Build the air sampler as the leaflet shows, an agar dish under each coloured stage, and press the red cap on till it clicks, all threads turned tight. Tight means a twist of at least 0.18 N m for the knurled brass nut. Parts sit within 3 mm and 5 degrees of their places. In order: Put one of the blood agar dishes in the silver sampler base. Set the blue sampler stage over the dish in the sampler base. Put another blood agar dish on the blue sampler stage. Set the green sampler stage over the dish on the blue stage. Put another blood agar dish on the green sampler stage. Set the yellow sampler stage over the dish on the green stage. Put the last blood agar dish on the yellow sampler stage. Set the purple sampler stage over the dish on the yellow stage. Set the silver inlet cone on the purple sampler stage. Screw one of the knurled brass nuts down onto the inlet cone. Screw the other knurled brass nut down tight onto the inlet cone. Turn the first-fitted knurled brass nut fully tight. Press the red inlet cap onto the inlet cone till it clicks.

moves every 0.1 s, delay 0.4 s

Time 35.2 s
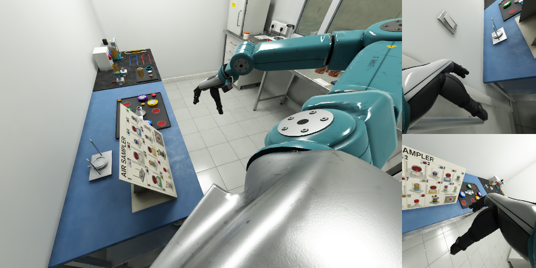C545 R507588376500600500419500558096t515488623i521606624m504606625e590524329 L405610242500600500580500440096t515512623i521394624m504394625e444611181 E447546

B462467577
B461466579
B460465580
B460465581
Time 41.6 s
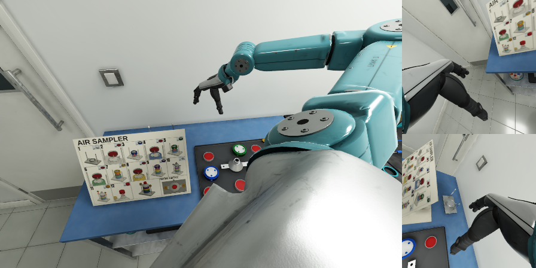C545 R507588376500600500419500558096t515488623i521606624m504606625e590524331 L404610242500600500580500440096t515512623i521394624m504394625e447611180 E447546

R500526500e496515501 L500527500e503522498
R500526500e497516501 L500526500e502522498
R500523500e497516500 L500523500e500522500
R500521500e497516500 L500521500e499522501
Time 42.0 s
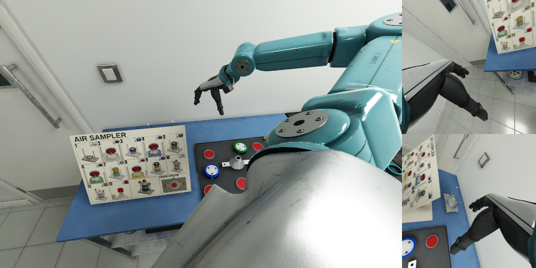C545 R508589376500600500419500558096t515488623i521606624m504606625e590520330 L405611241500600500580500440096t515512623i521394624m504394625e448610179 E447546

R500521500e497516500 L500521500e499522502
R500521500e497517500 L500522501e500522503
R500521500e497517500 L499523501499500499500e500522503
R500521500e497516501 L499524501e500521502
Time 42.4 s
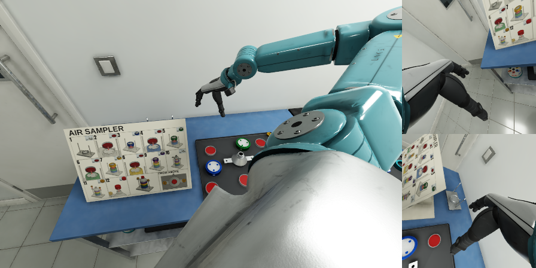C545 R509590374500600500419500558096t515488623i521606624m504606625e590517329 L407612240500600500580500440096t515512623i521394624m504394625e451610177 E447546

R500520500e496514500 L499523500499500499500e499521501
R500521500e496515500 L499525500499500499500e500521500
R500521500e496515500 L499525501499500499500e499521500
R500520500e496514500 L500524501e499521501
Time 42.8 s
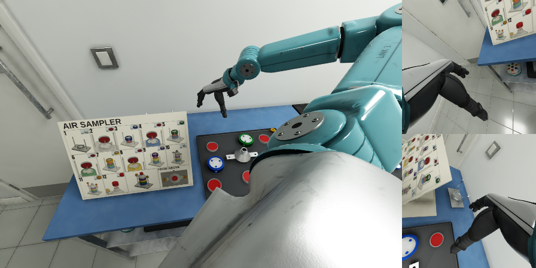C545 R511590373500600500419500558096t515488623i521606624m504606625e590515328 L408613239501600499580499440096t515512623i521394624m504394625e452611177 E447546

R500520500e496514499 L499524501499500498500e499522501
R500520500e496514499 L499525500e499521501
R500519500e496514499 L499525500499500499500e499521501
R500517500e496513497 L500521500499500499500e497521503
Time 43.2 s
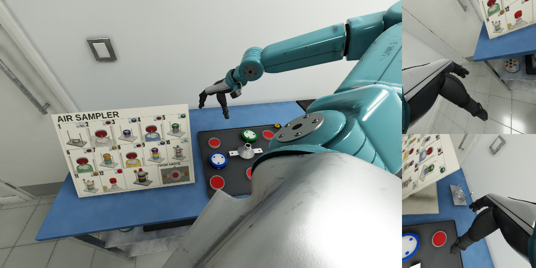C545 R513590372500600500419500558096t515488623i521606624m504606625e591513326 L410614238502600498580497440096t515512623i521394624m504394625e454611176 E447546

R500511500e497510496 L500515501e495519505
R500506499 L500508501e497511503
R501501500
R501500500
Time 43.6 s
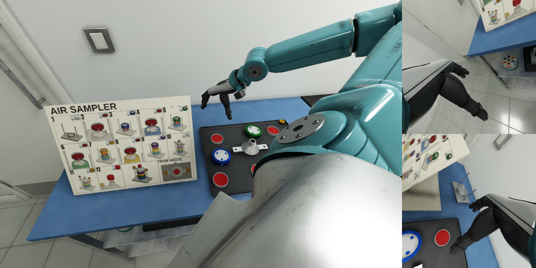C545 R515589370500600500419500558096t515488623i521606624m504606625e592510324 L412616236504600496580494440096t515512623i521394624m504394625e456611174 E447546

hold
hold
R500502500
R501508499t500506501i500494501m500494500
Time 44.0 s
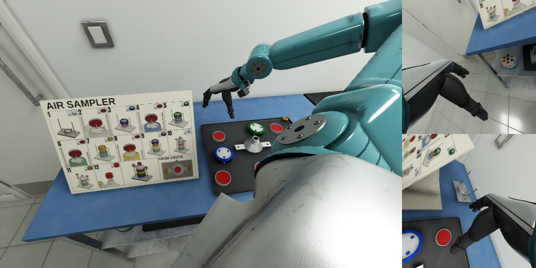C545 R516587369500600500419500558096t515488623i521606624m504606625e592508322 L413614235505600496580494440096t515512623i521394624m504394625e456612175 E447546

R502516499500498500500t500511501i500489501m500488500
R503527499500492500500t500511501i500488501m500488500
R504535499500486500500t500511500i500490500m500488500
R503540498500483500500t500510501i500495501m500497500
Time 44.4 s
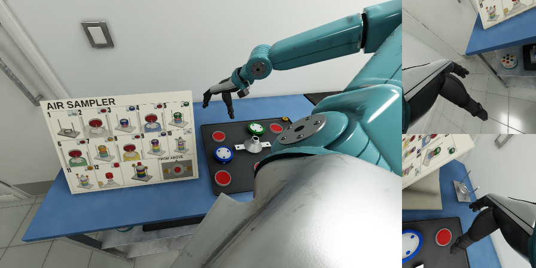C545 R516588369500600500419500558096t515488623i521605624m504606625e592508322 L413615235505600496580494440096t515512623i521394624m504394625e456612175 E447546

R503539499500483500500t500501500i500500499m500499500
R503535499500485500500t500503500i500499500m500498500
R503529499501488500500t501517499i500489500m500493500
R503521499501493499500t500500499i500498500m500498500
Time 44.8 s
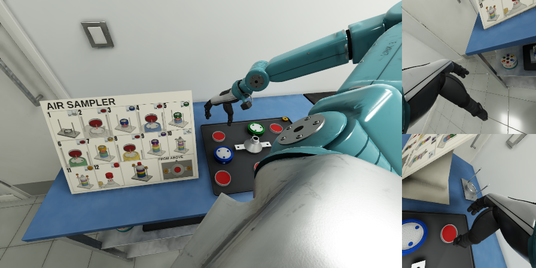C545 R518600368500600500411500546073t515503624i521590626m504591625e591512326 L413615235505600496580494440096t515512623i521394624m504394625e456612175 E447546

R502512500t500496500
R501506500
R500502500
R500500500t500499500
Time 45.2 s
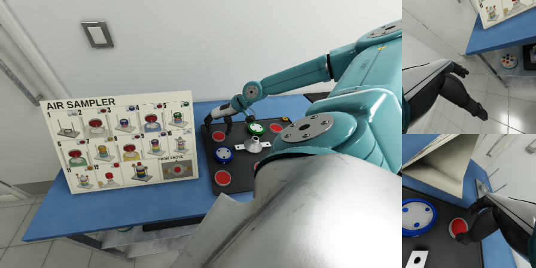C545 R519614368500600500404500528057t516514625i521584626m504587625e591524330 L413615235505600496580494440096t515512623i521394624m504394625e456612175 E447546

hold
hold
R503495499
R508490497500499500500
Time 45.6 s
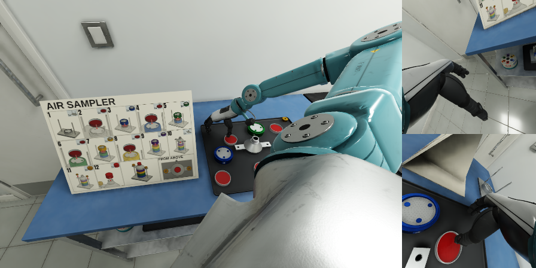C545 R519617368500600500404500527068t515506625i521588625m504589625e590525332 L413615235505600496580494440096t515512623i521394624m504394625e456612175 E447546

R517492493500497501500
R524497490500494501500
R523502491500494500500
R518505492499496500500
R512506495499498500500
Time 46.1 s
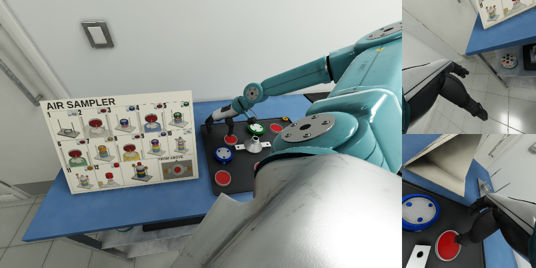C545 R521614367501600500404500527068t515506625i521588625m504589625e592524330 L413615235505600496580494440096t515512623i521394624m504394625e456612175 E447546

R506506498500499500500
hold
hold
R500500500
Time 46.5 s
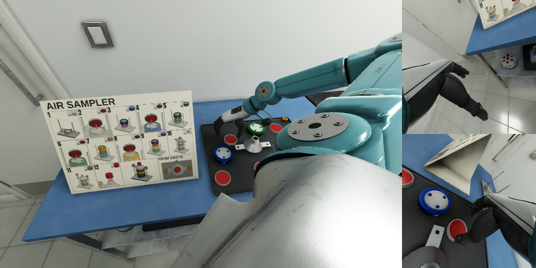C545 R530615363500600500402500520068t515506625i521588625m504589625e597524324 L413615235505600496580494440096t515512623i521394624m504394625e456612175 E447546

hold
hold
R500505500
R501509500
R501510500
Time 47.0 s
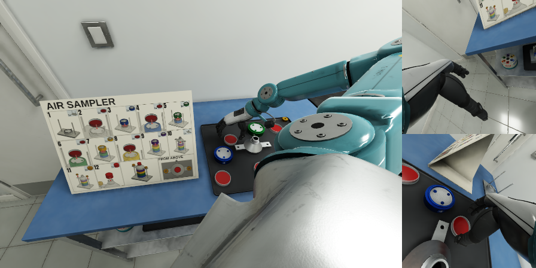C545 R531616363500600500402500519068t515506625i521588625m504589625e598525323 L413615235505600496580494440096t515512623i521394624m504394625e456612175 E447546

R500507501
R500504500
R500501500
hold
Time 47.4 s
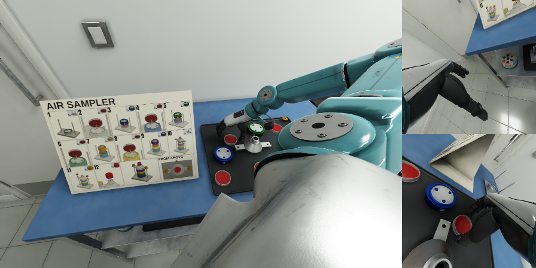C545 R532619363500600500402500519068t515506625i521588625m504589625e597526324 L413615235505600496580494440096t515512623i521394624m504394625e456612175 E447546

hold
Rt500504500i500495500m500495500
hold
Ri500495500m500495500
Rt500503500i500495500m500495500
Rt500504500i500495500m500495500
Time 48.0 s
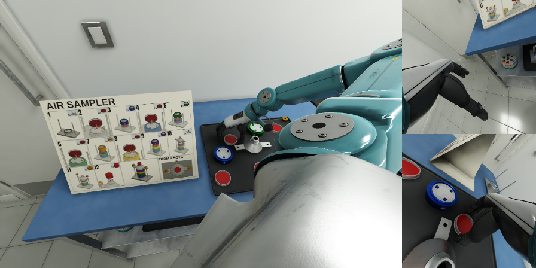C545 R532620363500600500402500519068t515506625i521588625m504589625e597527324 L413615235505600496580494440096t515512623i521394624m504394625e456612175 E447546

Ri500495500m500495500
Rt500504500i500495500m500495500
Rt500499500i500499500m500495500
Rt500501500i500499500m500499500
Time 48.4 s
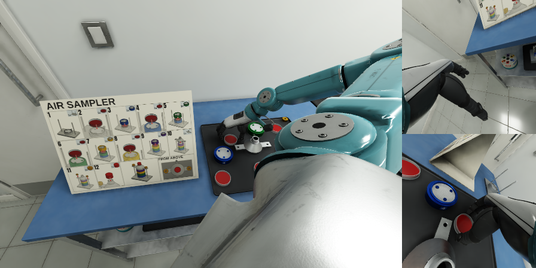C545 R532620363500600500402500519058t515510625i521582625m504582625e597527324 L413615235505600496580494440096t515512623i521394624m504394625e456612175 E447546

Rt500505499i500497499
Rt500511499i500494499m500499499
Rt500511499i500494499m500497499
R499495500
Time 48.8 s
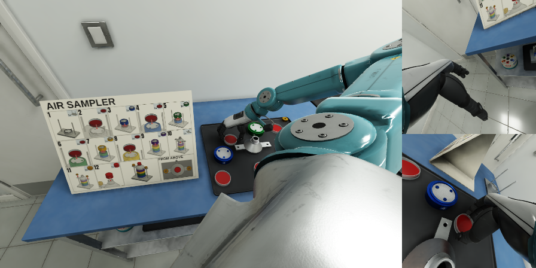C545 R532620363500600500402500519052t515511625i521577626m504577626e597527324 L413615235505600496580494440096t515512623i521394624m504394625e456612175 E447546

R499486501t501511499i500492499m500495499
R494476503
R485467506
R475464510500501499500
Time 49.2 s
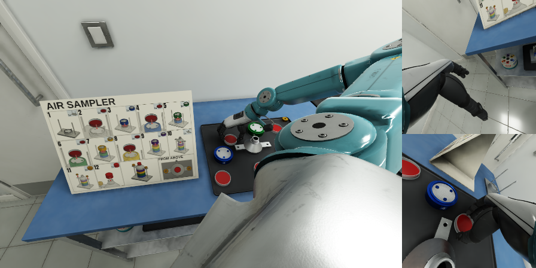C545 R532620363500600500402500519049t515513624i521577625m504577625e597527324 L413615235505600496580494440096t515512623i521394624m504394625e456612175 E447546

R468464514
R464467516500501500500
R462469517500502501500
R460471517
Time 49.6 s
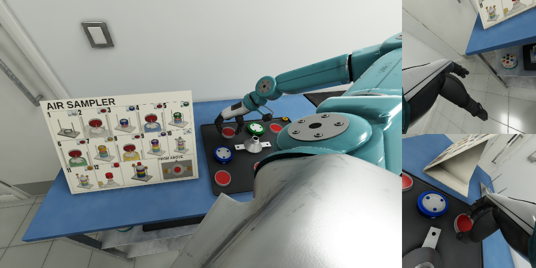C545 R527608365500600500402500519049t515513624i522576625m504577625e597523323 L413615235505600496580494440096t515512623i521394624m504394625e456612175 E447546

R458473518500502500500
R457476519
R457478519500502501500
R456481519
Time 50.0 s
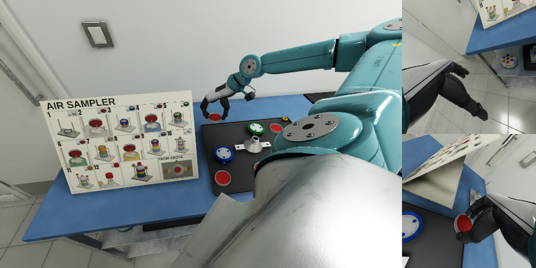C545 R512594372500600500402500521049t515513624i522576625m504577625e592522329 L413615235505600496580494440096t515512623i521394624m504394625e456612175 E447546

R454484520501502500500
R453489521
R452492521501501500500
R452496520500501500500e444516514
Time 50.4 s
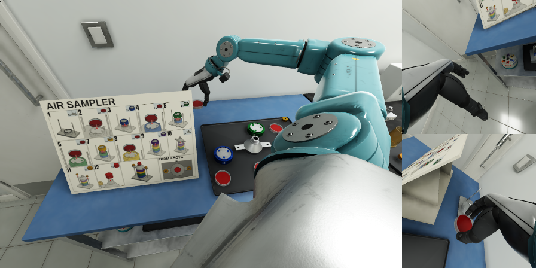C545 R493584379500600499403500524049t515513624i522576625m504577625e581533340 L413615235505600496580494440096t515512623i521394624m504394625e456612175 E447546

R453499519501502500500
R459502517
R467506514
R479509510
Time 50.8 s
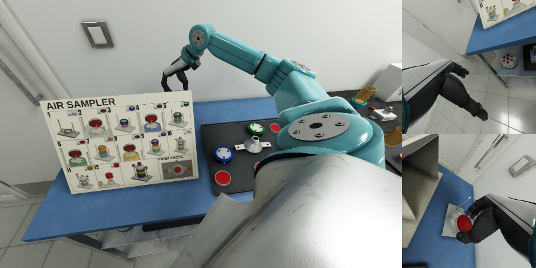C545 R473580388500600499403500526049t515513624i522576625m504577625e560549349 L413615235505600496580494440096t515512623i521394624m504394625e456612175 E447546

R489509505
R496506502 L500500499
R499503501
hold
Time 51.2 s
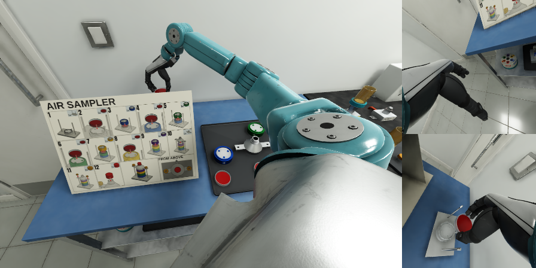C545 R457581395501600499404501527049t515513624i522576625m504577625e539551352 L413615235505600496580494440096t515512623i521394624m504394625e456612175 E447546

hold
hold
hold
R500509500
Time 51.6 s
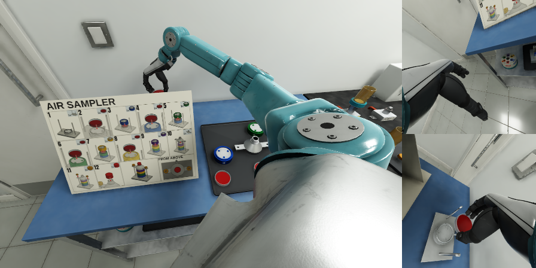C545 R455583396500600500404500527049t515513624i522576625m504577625e535552352 L413615235505600496580494440096t515512623i521394624m504394625e456612174 E447546

R500518500
R500526500500500501500
R500531500
R500533500
R500532500
R500532500
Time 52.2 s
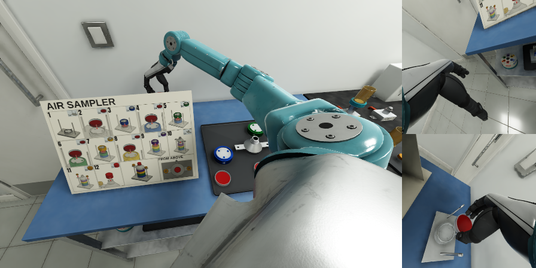C545 R455587396500600500404500527049t515513624i522576625m504577625e536554352 L413615235505600496580494440096t515512623i521394624m504394625e456612174 E447546

R500531500
R500525500
R500517500
R500510500
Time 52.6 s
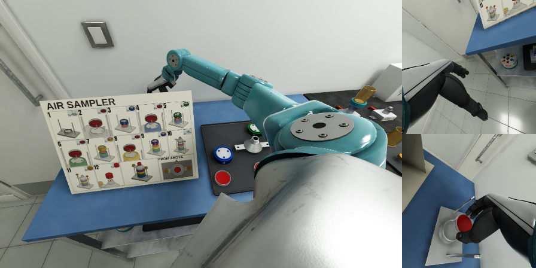C545 R455601396500600500404500527049t515513624i522576625m504577625e537559350 L413615235505600496580494440096t515512623i521394624m504394625e456612174 E447546

R500507500
hold
hold
Rt502511499i499493499
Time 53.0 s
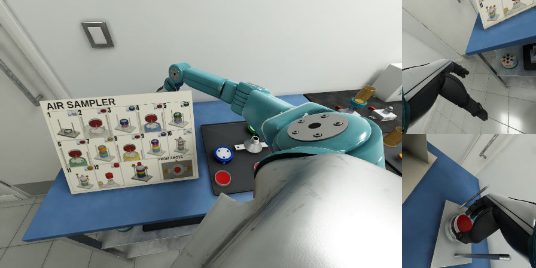C545 R455611396500600500404500527049t515513624i522576625m504577625e536563349 L413615235505600496580494440096t515512623i521394624m504394625e456612174 E447546

hold
hold
Rt500506500i500496500m500498500
Rt499500500i501500500m501500500
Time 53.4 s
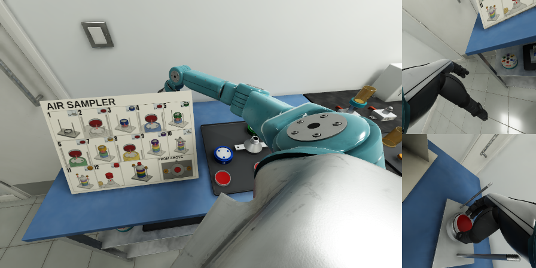C545 R455613396500600500404499527049t515513624i522576625m504577625e536564348 L413615235505600496580494440096t515512623i521394624m504394625e456612174 E447546

Rt499499500i500501500m500501500
Rt500499500i500502500m500502500
Rt500498500i500502500m500502500
Rt500497500i500503500m500503500
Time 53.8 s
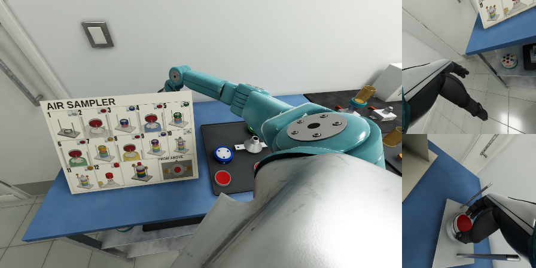C545 R455613396500600500404500527050t516512625i521577625m504577625e536564349 L413615235505600496580494440096t515512623i521394624m504394625e456612174 E447546

Rt500492500i500509500m500509500
Rt500488500i500514500m500514500
Rt500488500i500515500m500515500
Rt500493500
hold
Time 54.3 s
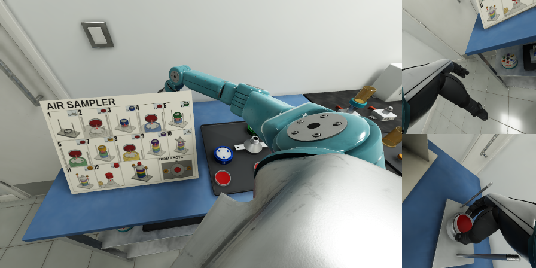C545 R455613396500600500404500527055t516510625i521579625m504580625e536564349 L413615235505600496580494440096t515512623i521394624m504394625e456612174 E447546

hold
R500495500
R500486500
R500478500
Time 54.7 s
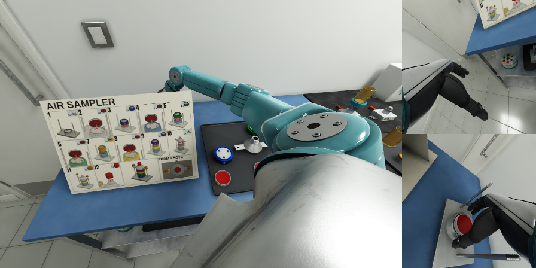C545 R455613396500600500404500527085t516496625i522596625m504596626e536564349 L413615235505600496580494440096t515512623i521394624m504394625e456612174 E447546

R500473500e503486505
R503468499
R508463498
R517463496499496500500
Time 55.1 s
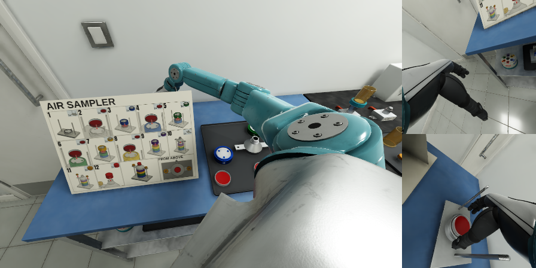C545 R455609396500600500404499527086t515496625i522597625m504597625e536563349 L413615235505600496580494440096t515512623i521394624m504394625e456612174 E447546

R527467493499490500500
R531473492500485500500
R531480492500482500500
R530485492500481500500
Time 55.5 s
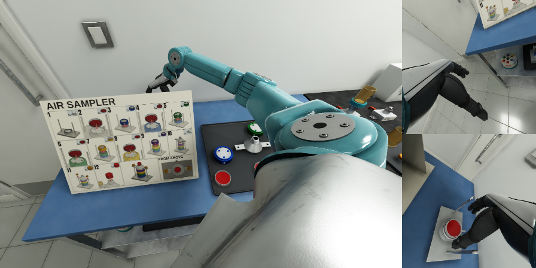C545 R457595395499600500404499526086t516496625i522597625m504597625e539557351 L413615235505600496580494440096t515512623i521394624m504394625e456612174 E447546

R530488492499481500500
R530490492499481499500
R530491492500481499500
R530493490500481500500
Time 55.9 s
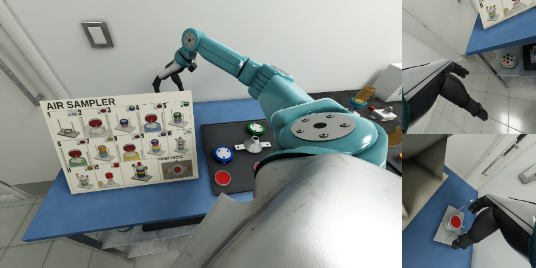C545 R470584392499600501400499504086t516496625i522597625m504597625e548552351 L413615235505600496580494440096t515512623i521394624m504394625e456612174 E447546

R531494488500482500500
R530498485499482499500
R528500484499482499500
R527504482500481500500
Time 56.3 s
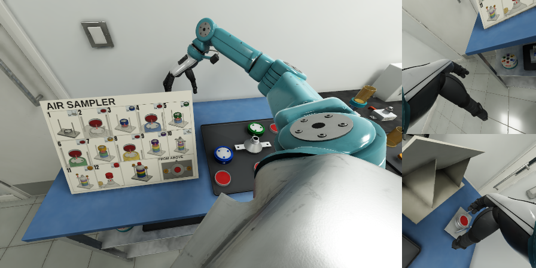C545 R483580388500600501403500476086t516496625i522597625m504597625e555550350 L413615235505600496580494440096t515512623i521394624m504394625e456612174 E447546

R526507480500481500500
R524509478499481499500
R521511478499482499500
R519514477500482500500
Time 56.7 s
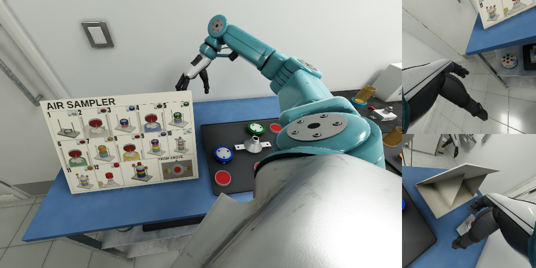C545 R496579382500600500413500451086t516496625i522597625m504597625e562547349 L413615235505600496580494440096t515512623i521394624m504394625e456612174 E447546

R517515476500482500500
R515516476499481500500
R513518476499481500500
R513519476500482499500
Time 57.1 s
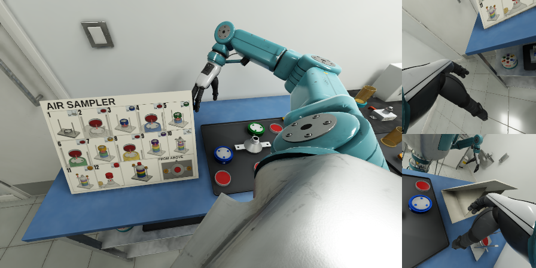C545 R506583373500600500430500429086t516496625i522597625m504597625e570544346 L413615235505600496580494440096t515512623i521394624m504394625e456612174 E447546

R513519476500482499500
R512520476500481500500
R511520476500481500500
R512521476500482500500
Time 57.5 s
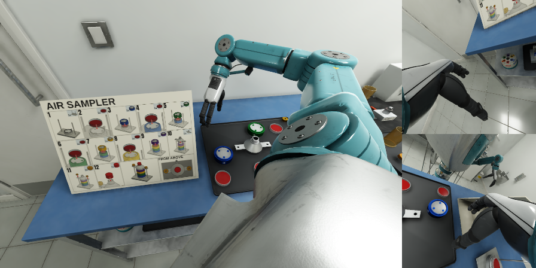C545 R512591362499600500453500412086t516496625i522597625m504597625e576541343 L413615235505600496580494440096t515512623i521394624m504394625e456612174 E447546

R512523475499482500500
R512524477499485500500
R510524480500490500500
R507520486500495500500
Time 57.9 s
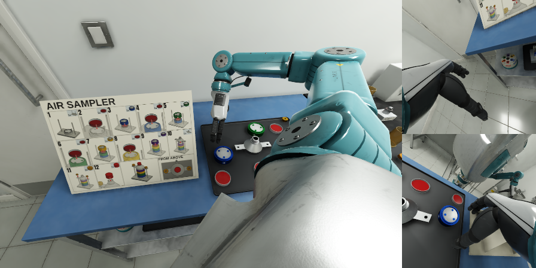C545 R517599352500600501479501402086t516496625i522597625m504597625e578538342 L413615235505600496580494440096t515512623i521394624m504394625e456612174 E447546

R504514492500498500500
R501508497
hold
hold
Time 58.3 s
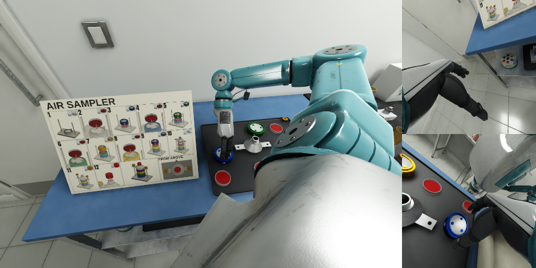C545 R522610343500600500498500400086t516496625i522597625m504597625e579537341 L413615235505600496580494440096t515512623i521394624m504394625e456612174 E447546

hold
hold
hold
R501505500
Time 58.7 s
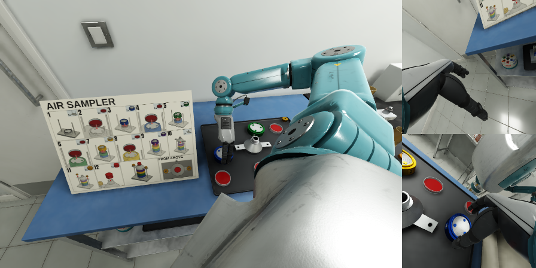C545 R523612341500600500499500400086t516496625i522597625m504597625e579538341 L413615235505600496580494440096t515512623i521394624m504394625e456612174 E447546

R501510501
R500512501
R500511500
R500509500
R500507500
R500504500
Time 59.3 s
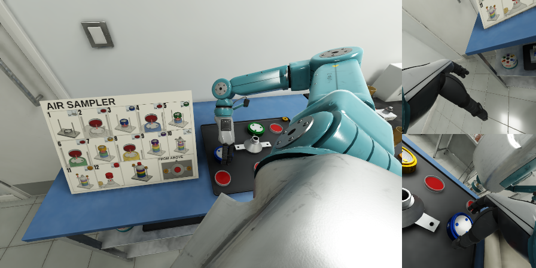C545 R523615342500600500499500400086t516496625i522597625m504597625e579539342 L413615235505600496580494440096t515512623i521394624m504394625e456612174 E447546

hold
hold
Rt500502500i500497500m500497500
R500500500t500504500i500495500m500495500
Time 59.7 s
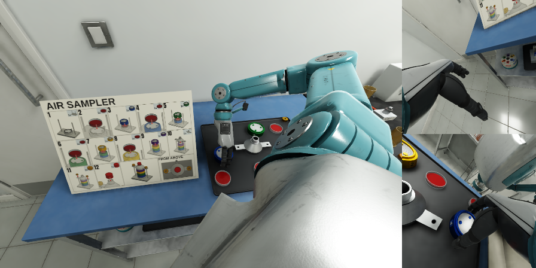C545 R523619342500600500499500400086t516496625i522597625m504597625e578541342 L413615235505600496580494440096t515512623i521394624m504394625e456612174 E447546

Ri500495500
Rt499503500i500495500m500495500
Rt499503500i500495500m500495500
Rt500503500i500495500m500495500
Rt500503500i500495500m500495500
Rt500498500i500495500m500495500
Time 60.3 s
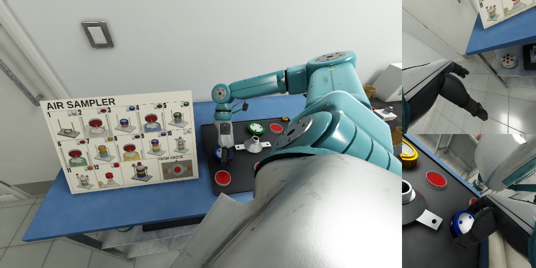C545 R523619342500600500499500400078t516500625i521592625m504593625e578541342 L413615235505600496580494440096t515512623i521394624m504394625e456612174 E447546

Rt500501500i500499500m500499500
Rt500509500i499496500m500499499
Rt501517500i499493500m500498499
Rt501517500i500491500m500496499
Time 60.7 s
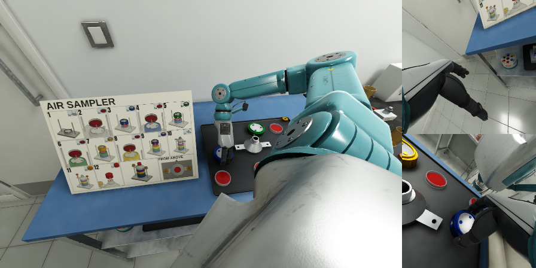C545 R523619342500600500499500400070t515502625i521587625m504587625e578541342 L413615235505600496580494440096t515512623i521394624m504394625e456612174 E447546

R500498500t501516500i500489500m500493500
R499490501
R498479503500501499500
R492470510500505500500t500516500i499489499m500494499
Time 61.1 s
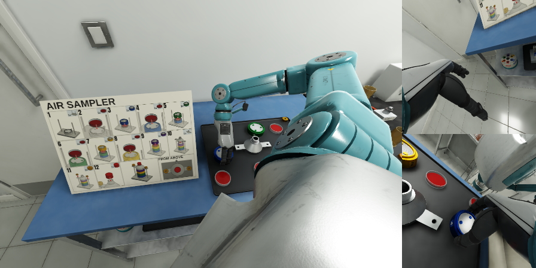C545 R523619342500600500499500400068t515503625i521586625m504587625e578541342 L413615235505600496580494440096t515512623i521394624m504394625e456612174 E447546

R486466517500510500500
R485470520500515500500
R485476519500518500500
R485480519500520500500
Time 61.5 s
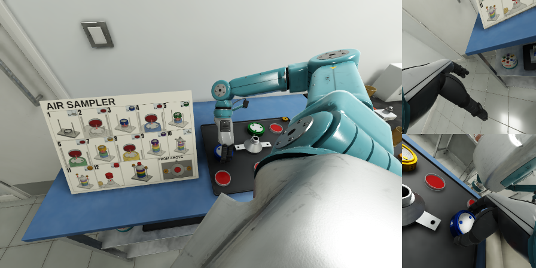C545 R523615342500600500498500400067t515504625i521585626m504586626e578539342 L413615235505600496580494440096t515512623i521394624m504394625e456612174 E447546

R484481520500520500500
R484482520500519500500
R484483520500519500500
R483484521500520500500
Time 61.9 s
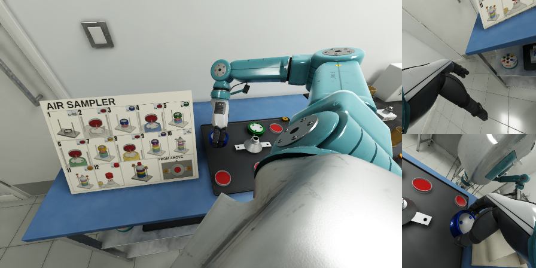C545 R517602350500600500478500402067t515503625i521585625m504586625e578539342 L413615235505600496580494440096t515512623i521394624m504394625e456612174 E447546

R482485521500520500500
R482485520501519501500
R482485520501519501500e493502504
R480486519500519500500 L500500500
